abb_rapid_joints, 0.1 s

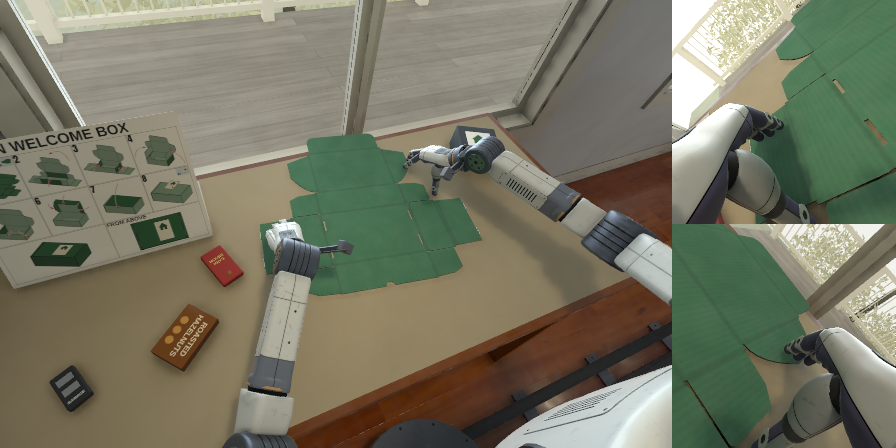R joints 54 27 -51 60 49 -46 6, 746 -210 22, 12 4 -99, 95 30 12, 96, tips 15 -12 123, 21 106 124, 4 106 125, -13 107 122, -28 104 102. L joints 28 32 -31 97 24 -64 26, 624 218 22, 12 -2 -99, -99 11 -12, 96, tips 15 12 123, 21 -106 124, 4 -106 125, -13 -107 122, -28 -104 102. Torso joints 670. Base. Camera 179 353 775, 52 -28 -80, -37 -92 9
T_ROB_R: MoveAbsJ [53.6,27.3,-51.0,60.3,48.7,-45.8,6.0], vmax, fine, tool0;
T_ROB_R: g_MoveTo 96.0;
T_ROB_R: Set_thumb [15.0,-12.1,123.1];
T_ROB_R: Set_index [21.1,105.7,124.2];
T_ROB_R: Set_middle [3.9,106.4,125.3];
T_ROB_R: Set_ring [-12.5,106.7,121.6];
T_ROB_R: Set_little [-28.1,104.4,102.2];
T_ROB_L: MoveAbsJ [27.8,32.1,-30.9,96.6,23.5,-63.9,26.1], vmax, fine, tool0;
T_ROB_L: g_MoveTo 96.0;
T_ROB_L: Set_thumb [15.0,12.0,123.1];
T_ROB_L: Set_index [21.1,-105.7,124.2];
T_ROB_L: Set_middle [4.0,-106.2,125.3];
T_ROB_L: Set_ring [-12.6,-106.9,121.5];
T_ROB_L: Set_little [-28.1,-104.4,102.2];
Set_torso [670.2];
Set_base [0.0,0.0,0.0];

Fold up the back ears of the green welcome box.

T_ROB_R: MoveAbsJ [53.2,26.6,-51.0,58.7,48.7,-44.6,5.3], vmax, fine, tool0;
T_ROB_R: Set_thumb [14.9,-12.0,123.1];
T_ROB_R: Set_index [21.1,105.6,124.3];
T_ROB_R: Set_ring [-12.6,106.7,121.6];
T_ROB_R: Set_little [-28.1,104.3,102.2];
T_ROB_L: MoveAbsJ [27.4,31.8,-31.1,95.5,23.1,-62.7,25.9], vmax, fine, tool0;
Set_base [0.0,-0.1,0.0];
